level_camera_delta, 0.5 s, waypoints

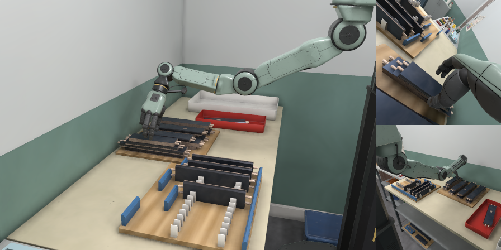R -136 517 1400, -15 99 4, -27 -1 -96, 75, tips 19 9 149, 31 103 150, 9 103 150, -13 49 79. Base. Camera 1443, 1 33 94, 100 -2 0

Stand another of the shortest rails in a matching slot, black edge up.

R503523500500500500489t500506500i500495500m499495500r500500500 B500500500
